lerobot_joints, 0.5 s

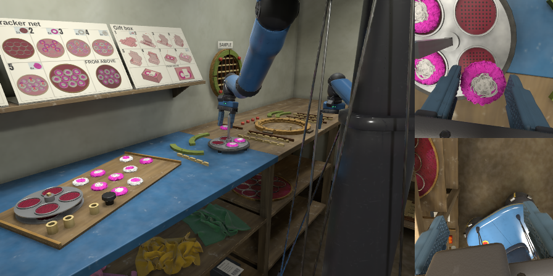R joints -3 24 85 0 -108 28, 572 -188 857, 0 0 -100, -42 -91 0, 94. L joints 7 43 50 -9 -100 -51, 642 324 858, -13 15 -98, 68 73 2, 55. Torso joints 670. Base. Camera -789 405 1233, 95 1 -30, 0 -100 -1
{"right_j1.pos": -3.3, "right_j2.pos": 23.5, "right_j3.pos": 84.8, "right_j4.pos": 0.1, "right_j5.pos": -108.1, "right_j6.pos": 28.3, "right_grip.pos": 100, "left_j1.pos": 7.3, "left_j2.pos": 43.2, "left_j3.pos": 50.4, "left_j4.pos": -9.5, "left_j5.pos": -99.7, "left_j6.pos": -51.2, "left_grip.pos": 58, "t1.pos": 669.9, "forward.pos": 0.0, "left.pos": 0.0, "turn_left.pos": 0.0}

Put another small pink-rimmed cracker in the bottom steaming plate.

{"right_j1.pos": -3.3, "right_j2.pos": 23.6, "right_j3.pos": 84.7, "right_j4.pos": 0.1, "right_j5.pos": -108.0, "right_j6.pos": 28.3, "right_grip.pos": 100, "left_j1.pos": 7.0, "left_j2.pos": 43.2, "left_j3.pos": 46.5, "left_j4.pos": -9.4, "left_j5.pos": -97.6, "left_j6.pos": -49.5, "left_grip.pos": 55, "t1.pos": 669.9, "forward.pos": 0.1, "left.pos": 0.0, "turn_left.pos": 0.0}
